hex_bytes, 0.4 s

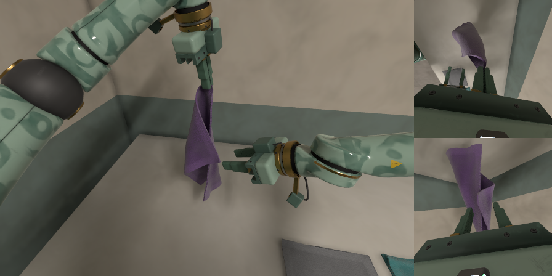R 67 300 322, -68 50 54, -62 0 -79, 46. L 0 140 421, 18 96 21, 46 -27 85, 2. Base. Head 10 36. Camera 1425, 0 59 81, 100 0 0

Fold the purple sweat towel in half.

7FD800804800800800961800800800800800800FEC800800800800800
